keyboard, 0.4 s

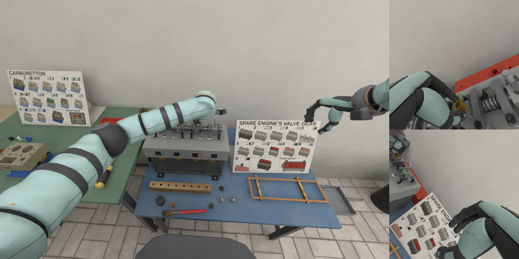R 352 301 311, 0 100 0, -15 0 99, 36, tips 12 15 104, 18 64 106, 3 63 105. L 5 461 479, 1 100 0, 37 0 -93, 4, tips 12 -28 104, 14 -53 104, 5 -36 61. Base. Head 3 43. Camera 1469, 0 72 70, 100 0 0

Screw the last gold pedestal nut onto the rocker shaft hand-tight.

R> x1 L> e21 x4 thumb 0 -6 -3 index 2 6 -2 middle 0 0 -4
